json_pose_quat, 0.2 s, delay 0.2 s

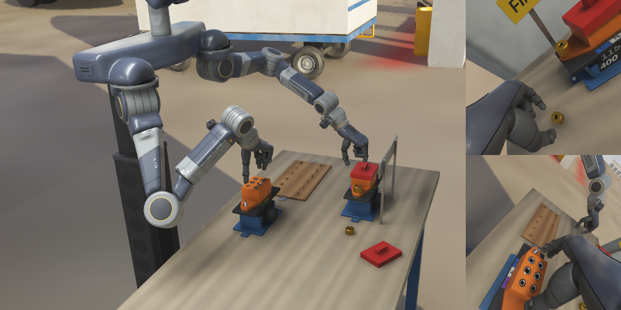R 322 -11 1027, -4 1 -100, 3 100 0, 85, tips 15 -3 125, 23 98 126, 6 96 127, -10 43 56, -22 41 51. L 526 374 918, -1 0 -100, -100 1 1, 22, tips 15 -21 124, 15 -73 126, 7 -44 74, -10 -40 66, -22 -39 59. Base. Camera 930 -1193 1668, -46 80 -40, 88 47 -7
{"right": {"position": [0.322, -0.011, 1.027], "rotation": [0.019, -0.017, -1.000, -0.003], "gripper": 0.085, "thumb": [0.015, -0.003, 0.125], "index": [0.023, 0.098, 0.126], "middle": [0.006, 0.096, 0.127], "ring": [-0.010, 0.043, 0.056], "little": [-0.022, 0.041, 0.051]}, "left": {"position": [0.526, 0.374, 0.918], "rotation": [0.003, 0.705, -0.709, -0.001], "gripper": 0.022, "thumb": [0.015, -0.021, 0.124], "index": [0.015, -0.073, 0.126], "middle": [0.007, -0.044, 0.074], "ring": [-0.010, -0.040, 0.066], "little": [-0.022, -0.039, 0.059]}, "base": [0.000, 0.000, 0.000]}

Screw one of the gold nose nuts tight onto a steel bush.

{"right": {"position": [0.329, -0.077, 1.052], "rotation": [0.018, -0.146, -0.989, -0.001], "gripper": 0.094, "thumb": [0.015, -0.008, 0.124], "index": [0.023, 0.100, 0.126], "middle": [0.007, 0.100, 0.126], "ring": [-0.010, 0.040, 0.063], "little": [-0.021, 0.040, 0.057]}, "left": {"position": [0.538, 0.373, 0.893], "rotation": [0.000, 0.706, -0.709, 0.000], "index": [0.015, -0.073, 0.125], "little": [-0.021, -0.039, 0.060]}}
